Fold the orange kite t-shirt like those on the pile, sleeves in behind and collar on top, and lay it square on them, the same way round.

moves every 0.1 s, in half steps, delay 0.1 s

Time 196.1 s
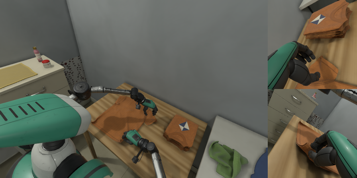C539 R491697356461586532444450566000t517550620i521560626m504554624r487551622l472553609e528653246 L537685400507600499400507500037t515479624i521427625m504427625r488427622l472425609e427634401

L542518491502502501500
L542518491502502501500
L538520494
L523514496500500500500
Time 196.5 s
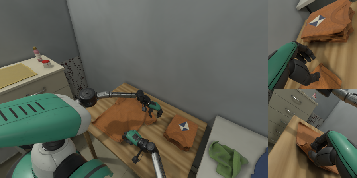C539 R491697356461586532444450566000t517550620i521560626m504554624r487551622l472553609e528653246 L546689399505600500400505502037t515479624i521427625m504427625r488427622l472425609e437639390

L507504499
hold
hold
hold
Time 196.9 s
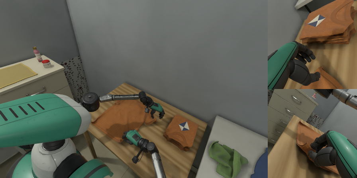C539 R491697356461586532444450566000t517550620i521560626m504554624r487551622l472553609e528653246 L548691399505600500400505502037t515479624i521427625m504427625r488427622l472425609e438640388

hold
L498512503
L496524507
L498530508
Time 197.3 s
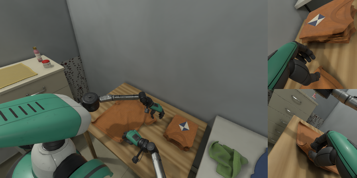C539 R491697356461586532444450566000t517550620i521560626m504554624r487551622l472553609e528653246 L547692399505600500400505502037t515479624i521427625m504427625r488427622l472425609e438641388

L499526506
L498522503
L498518503
L499516502
